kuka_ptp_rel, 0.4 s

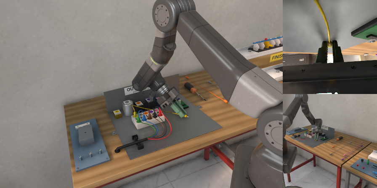R joints 26 65 71 -12 87 -12, 408 -293 799, -70 11 -71, -15 -99 0, 11. Torso joints 438. Base. Camera 168 496 1333, 43 -78 -46, -89 -44 -10

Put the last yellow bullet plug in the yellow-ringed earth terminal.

PTP_REL {A1 -1.75, A2 -4.02, A3 0.14, A4 -2.24, A5 1.63, A6 5.64}
GRIP(0.0)
